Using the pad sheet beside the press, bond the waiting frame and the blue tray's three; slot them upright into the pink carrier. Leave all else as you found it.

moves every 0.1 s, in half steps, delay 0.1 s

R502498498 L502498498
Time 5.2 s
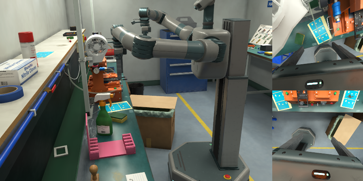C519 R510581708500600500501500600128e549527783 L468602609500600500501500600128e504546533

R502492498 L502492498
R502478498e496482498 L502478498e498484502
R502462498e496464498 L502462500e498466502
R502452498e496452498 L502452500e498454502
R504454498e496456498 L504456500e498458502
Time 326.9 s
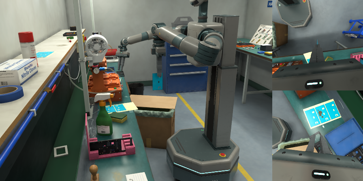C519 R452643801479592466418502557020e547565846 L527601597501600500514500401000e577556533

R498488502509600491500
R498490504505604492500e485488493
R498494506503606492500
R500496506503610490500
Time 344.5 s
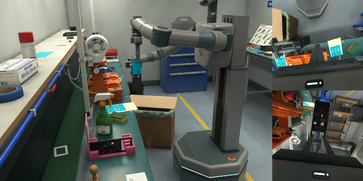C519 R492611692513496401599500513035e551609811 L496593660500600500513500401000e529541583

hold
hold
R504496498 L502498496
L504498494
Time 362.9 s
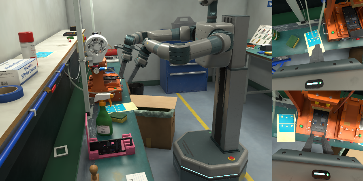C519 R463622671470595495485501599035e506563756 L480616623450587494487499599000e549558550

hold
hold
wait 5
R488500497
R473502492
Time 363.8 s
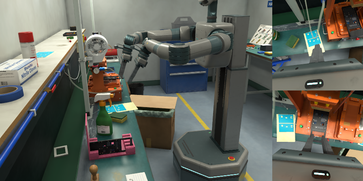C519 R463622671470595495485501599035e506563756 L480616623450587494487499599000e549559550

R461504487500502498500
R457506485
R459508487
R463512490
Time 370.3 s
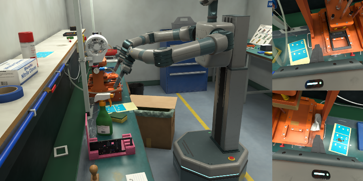C519 R443633731450586494487500599000e527570804 L454633646450586494487500599000e531568577

hold
hold
hold
hold
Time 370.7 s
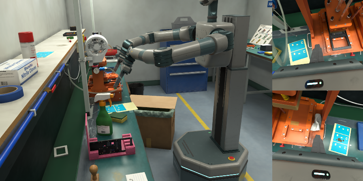C519 R443633731450586494487500599000e527570804 L454633646450586494487500599000e531568577

hold
R500502498 L502508498
R500488498 L506494498
R500468498 L508478499
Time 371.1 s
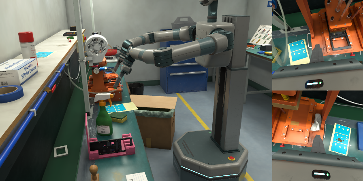C519 R443633731450586494487500599000e527570804 L454633646450586494487500599000e531568577

R500450498 L512460499e498474498
R504432498e496464500 L514442501e496464498
R517418491496500500500 L518428505500500500500e496456500
R533412482490500499510 L517428513500500498510
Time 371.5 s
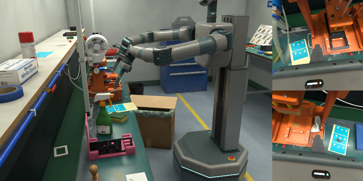C519 R442627731451587494487500599000e526567804 L455628646450587493487500599000e531565576

R560420464478500497508 L503438538501500490509
R587428446468500496506 L490452567503500482516
R608434435462500495500 L478468592502498474500
R618436430457500493512 L473480602502498472507
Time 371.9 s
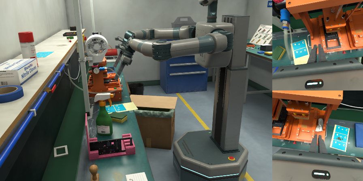C519 R450614726451586486488510599006e529563808 L456618651454589494487500599013e529559581

R621436426455498493500e535498540 L476488590502498476500
R623436424455498493517 L483492569503500482500
R625436423455498493500 L491494541503500490500
R625434423455500493505
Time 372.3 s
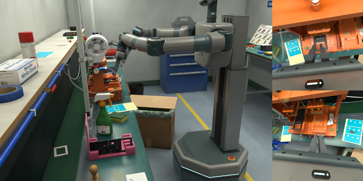C519 R468605715454582466488533594022e534562814 L452616666467594494486501599020e523556599

R621436426455500493500
R616440430457498493500
R596448441466498494500
R575460455474498496500
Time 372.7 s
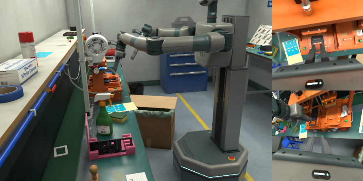C519 R487594703456573447490554583027e539563819 L451615668470595495486500599020e522556602

R546474471484498497500
R525486482490498499503
hold
hold
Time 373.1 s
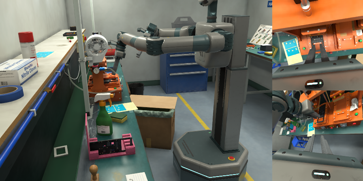C519 R496590698457567439490564577030e540564820 L451616668469595495486500599020e522556602

R504498498500500500500
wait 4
R502498498
R502498496 L502498496
hold
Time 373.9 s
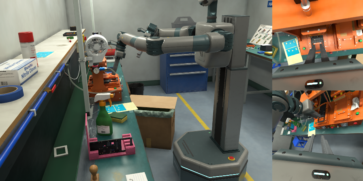C519 R496589698458566438490564576030e540564820 L451616668469595495486500599020e522556602

hold
hold
hold
L504512498
L502526500e498512506
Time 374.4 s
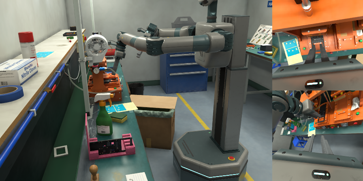C519 R496589697458566438490564576030e540564820 L451616668469595495486500599020e522556602

Re500496500 L502542500e498520506
L502548500
L504546498
L504538498
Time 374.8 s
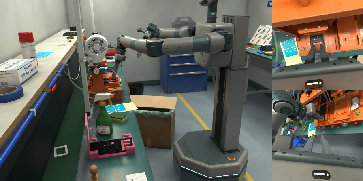C519 R496589697458566438490564576030e540563820 L451622668469595495486501599020e522559602

L502528498
L502522498
L502514498
hold
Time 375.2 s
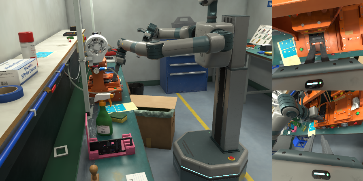C519 R496589697458566438490564576030e540563820 L451627668469595495486500599020e523562602

hold
L502500500500500500522
hold
hold
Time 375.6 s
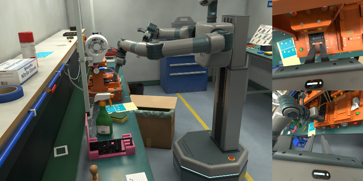C519 R496589697458566438490564576030e540563820 L451628668469595495486501599032e523563602

hold
hold
hold
L504500498
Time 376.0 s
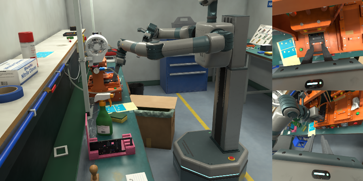C519 R496589697458566438490564576030e540563820 L451628668469595495486500599035e523563602

hold
hold
hold
hold
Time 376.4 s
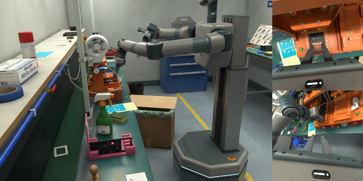C519 R496589697458566438490564576030e540563820 L451628668469595495486500599035e523563602

hold
hold
hold
hold
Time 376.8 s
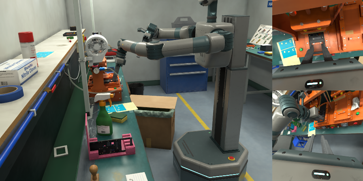C519 R496589697458566438490564576030e540563820 L451628668469595495486500599035e523563602

hold
hold
hold
hold
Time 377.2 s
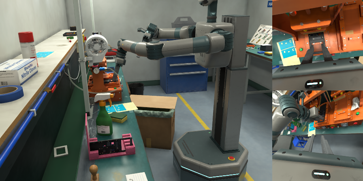C519 R496589697458566438490564576030e540563820 L451628668469595495486500599035e523563602

hold
hold
hold
hold
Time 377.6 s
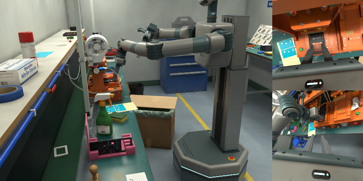C519 R496589697458566438490564576030e540563820 L451628668469595495486500599035e523563602

hold
hold
hold
hold
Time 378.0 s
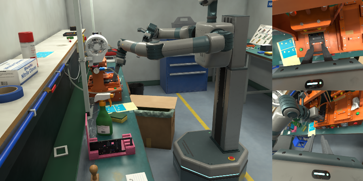C519 R496589697458566438490564576030e540563820 L451628668469595495486500599035e523563602

hold
hold
hold
hold
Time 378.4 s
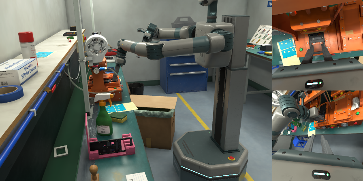C519 R496589697458566438490564576030e540563820 L451628668469595495486500599035e523563602

hold
hold
hold
hold
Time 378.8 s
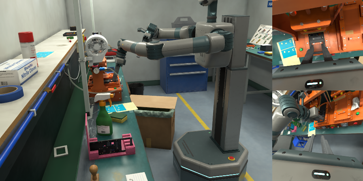C519 R496589697458566438490564576030e540563820 L451628668469595495486500599035e523563602

hold
hold
hold
hold
